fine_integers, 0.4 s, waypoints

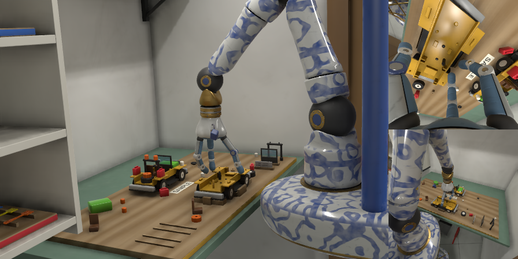R 405 -16 85, 3 1 -100, 100 2 3, 72, tips 0 -89 143, 16 11 147, -22 8 149. Base. Camera -203 1212 471, 46 -86 -20, -89 -46 -6
40533,-1608,8477,21849,22358,445,7161,0,-8859,14342,1635,1131,14737,-2154,792,14948,0,0,0

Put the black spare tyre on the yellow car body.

38311,-14993,9017,19719,24495,85,6189,0,-8122,14623,1479,888,14658,-1523,882,14687,9,10,3
